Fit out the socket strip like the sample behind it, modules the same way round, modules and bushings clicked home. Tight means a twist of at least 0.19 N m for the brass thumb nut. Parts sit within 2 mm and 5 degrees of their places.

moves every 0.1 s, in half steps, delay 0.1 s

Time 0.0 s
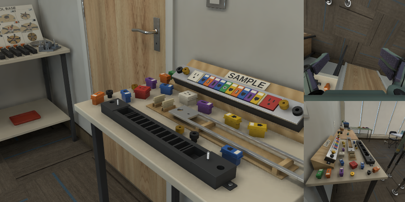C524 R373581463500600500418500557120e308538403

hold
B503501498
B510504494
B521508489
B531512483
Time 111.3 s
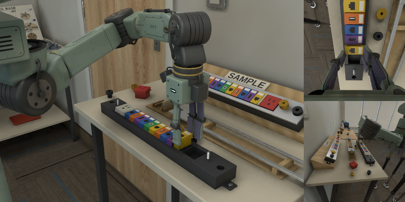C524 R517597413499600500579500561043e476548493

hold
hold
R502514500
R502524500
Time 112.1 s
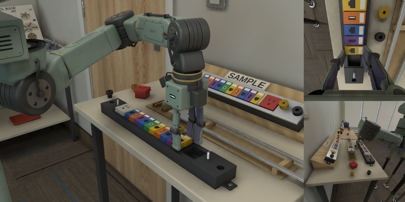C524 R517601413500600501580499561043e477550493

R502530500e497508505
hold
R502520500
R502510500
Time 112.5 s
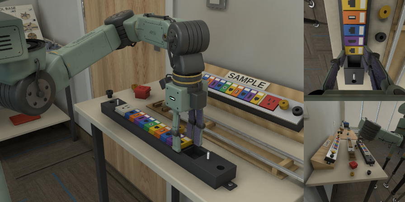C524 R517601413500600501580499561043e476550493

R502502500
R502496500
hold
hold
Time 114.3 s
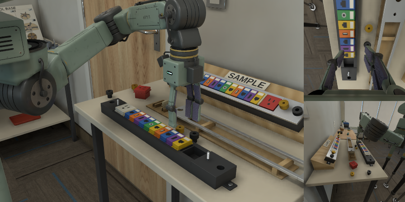C524 R515589429500600499580500561053e460547502

R489498621e404502541
R489502623e402494531
R489502621e408490521
R488500617e422506519
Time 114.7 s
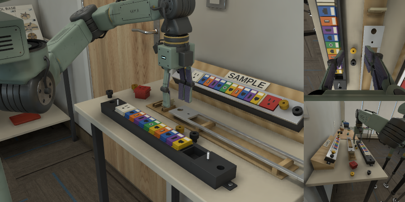C524 R513589451500600499580500561053e445546508

R490504606e444518514
R494510585e454500506
R496514558e461484500
R496516538e473488500
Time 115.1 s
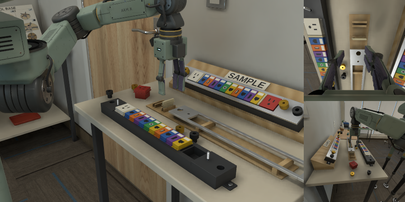C524 R511589473500600499580501561053e431548511

R499512516e490496500
hold
hold
R500500498
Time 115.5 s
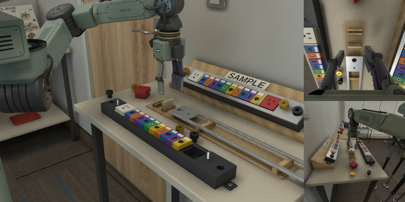C524 R510592479500600499580500561053e427546511

hold
hold
R500508500
R500518500
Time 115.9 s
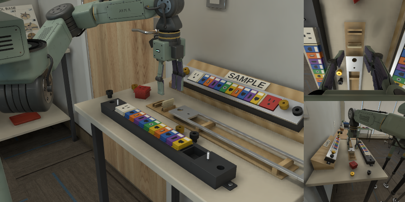C524 R510592478500600500580500561053e427546511

R500528502
R500530502
R500528500
R500524500
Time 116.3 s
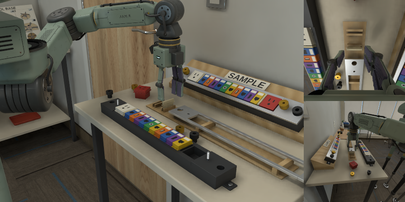C524 R510597479500600500580500561053e427549512

R500518500
R500510500500500500480
hold
hold
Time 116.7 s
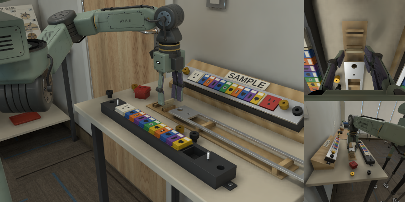C524 R510601479500600500580500561046e427551512

hold
hold
hold
hold
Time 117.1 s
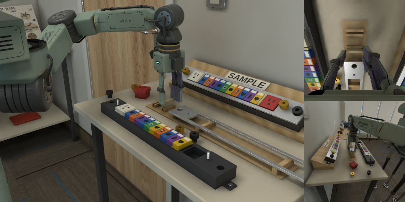C524 R510601479500600500580500561044e427551512

hold
R500498500
R500488500
R500474498e499484496
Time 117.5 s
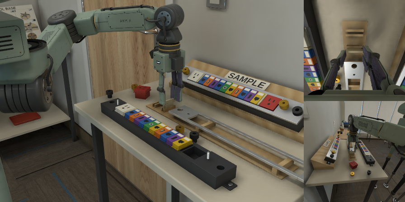C524 R510600479500600500580500561043e427551512

R500454492e504468491
R502442479
R507446454
R509460425
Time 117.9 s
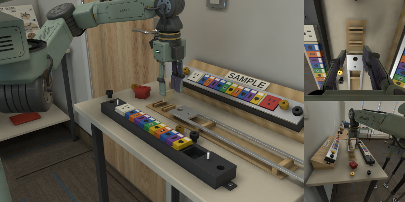C524 R511590476500600500579500561043e428546511

R511480397e555466480
R513492379e568466475
R515500366e581466468
R516502364e597490467
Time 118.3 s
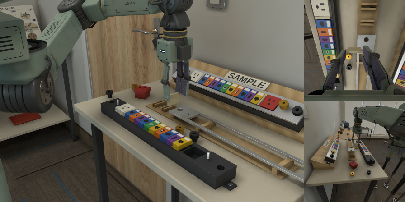C524 R513586454500600501580500561043e439539507

R516502362e608502461
R515502366
R513506377e599504448
R511514397e588520453
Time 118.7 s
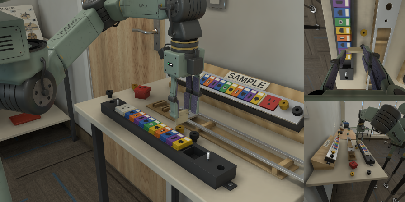C524 R517587422500600501580500561043e465536495

R509520429e564520464
R507520456
R502514479
R501508494
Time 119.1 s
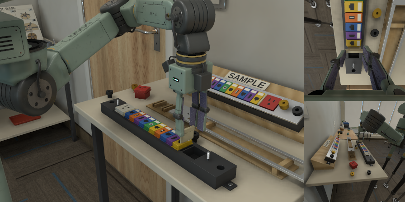C524 R518590412500600500579500561043e474539490

R500504500
hold
hold
hold
R500506502
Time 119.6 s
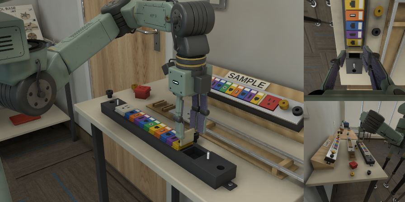C524 R518591411500600500580500561043e475539490

R500510502
R500512502
R500512502
R498512500
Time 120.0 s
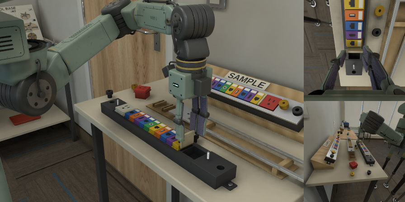C524 R518593412500600500580500561043e475540491

R500512500
R500514500
R500518500
R500518500
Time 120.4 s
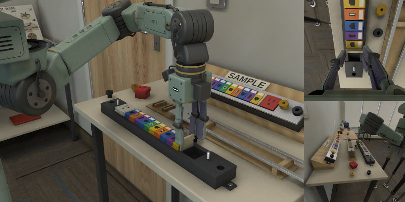C524 R518596411500600500580500561043e475541491

R500512500
R500506500
R500504500
R500504500
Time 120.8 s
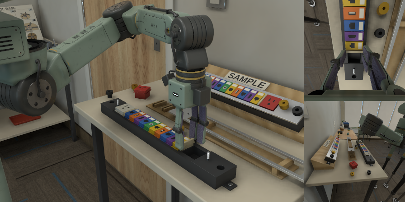C524 R518598411500600500580500561043e476543491

hold
hold
hold
R500500500500500500510
hold
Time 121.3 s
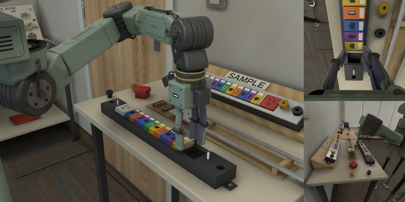C524 R518599411500600500580500561043e476543491

hold
hold
hold
hold
R499494506500502500500
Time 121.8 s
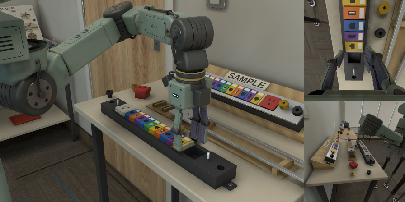C524 R518599411500600500580500561054e476543491

R495484517500506500500
R489472537500512500500e466494524
R480462561500518500500e446496536
R474464587500526500500e429512550
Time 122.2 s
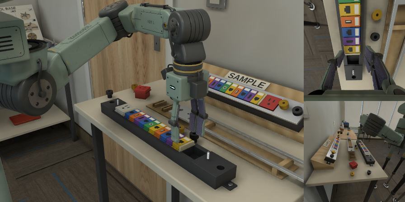C524 R516593419500600500584500554054e469542496

R469480605500532500500e414530559
R466492618500536500500e401530556
R465498622502538500500e388516548
R464500620502538502500e379494536
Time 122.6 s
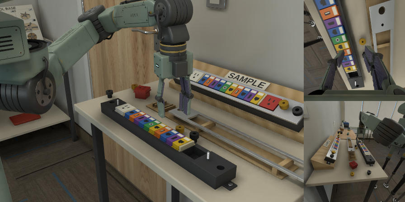C524 R510590439501600499594500535053e454547505

R464500620502538502500e381498527
R464500620502536502500e385498518
R464500620502536500500e393500508
R465500622500538500500e396490500
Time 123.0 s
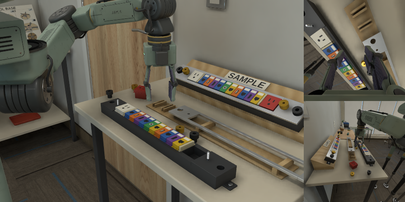C524 R501591468500600500600500505054e423548511

R464500620500538500500e412506498
R465500622502538502500e421498492
R466502618502538500500e432498490
R468502611502536500500e447508493
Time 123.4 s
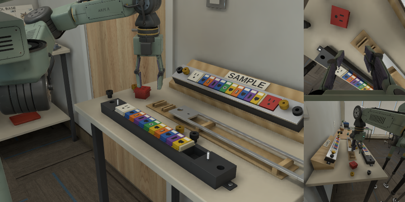C524 R494591490500600499598500481054e410548511

R471508596502530500500e457500491
R478514572502524502500e469490490
R486518550502516502500e478496494
R493516526502508500500
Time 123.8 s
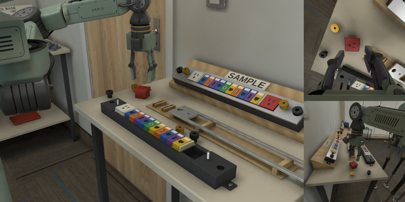C524 R488592508500600500593500462054e400548508

hold
hold
hold
hold
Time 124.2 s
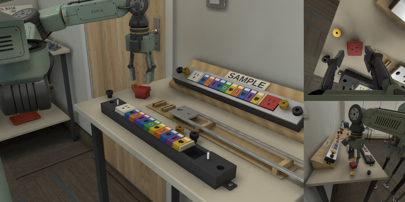C524 R488594510500600500592500460054e399549508

R502508500
R502518500
R502526500
R502530500
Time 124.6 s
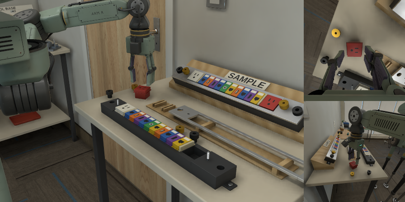C524 R488597510500600500592500460053e399550509

R500528500
R500524500
R500516500e498504500
R500510500500500500479e502498500
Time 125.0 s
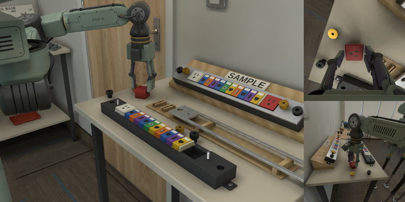C524 R488602510500600500592500460053e398553509

hold
hold
hold
hold
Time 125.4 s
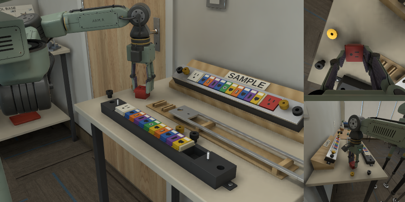C524 R488603510500600500592500460044e398553509

R500500500
hold
hold
R500498500
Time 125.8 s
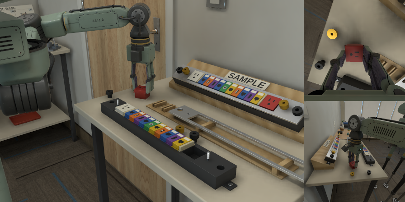C524 R488603510500600500592500460044e398553509

R503490493500498500500
R505476485500496500500
R512454461500488500500
R521436434500480500500e527452494
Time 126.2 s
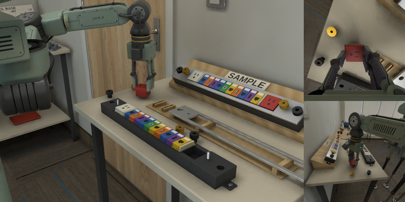C524 R489599508500600500593500462043e399552509

R529438406500472500500e539440492
R535454386498468500500e551440489
R539474373498464500500e561448491
R540490371498462500500e578478500
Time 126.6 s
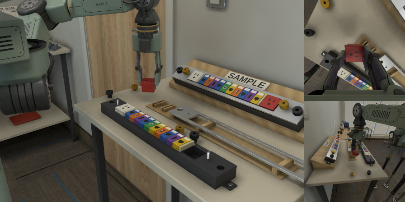C524 R497588484500600501599500486043e410538507

R542498370498462500500e591496505
R542502370498462500500e603502503
R542500370498462500500e609492491
R540500369498462498500e618504485
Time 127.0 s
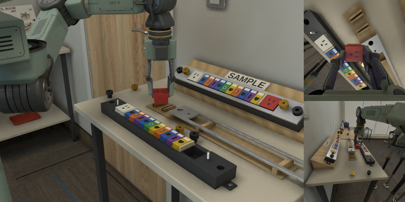C524 R505587457500600501599500513043e431536507

R540500371500462498500e626512477
R540502373498462498500e623502464
R542500369498460500500e626496449
R540500373498462500500e622506441
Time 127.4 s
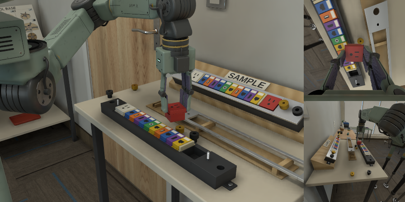C524 R514587430500600500592500540043e457536500

R537508384500466498500e612514439
R531516404500470498500e584504443
R522518430498478498500
R514518458498486498500e536514476
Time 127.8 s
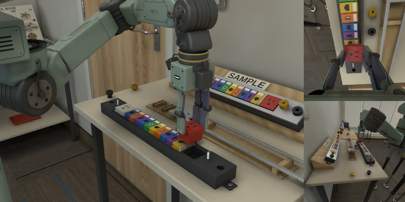C524 R520590409500600500581500558043e476537488

R508514482e525528493
R503510495e515528501
Re505516503
hold
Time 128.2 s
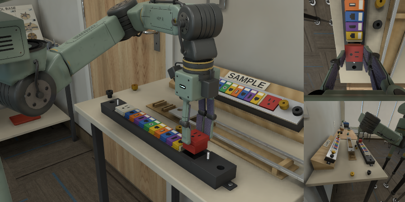C524 R522592407500600500580500560043e480541487

hold
hold
R500506502
R500512502
R500516500
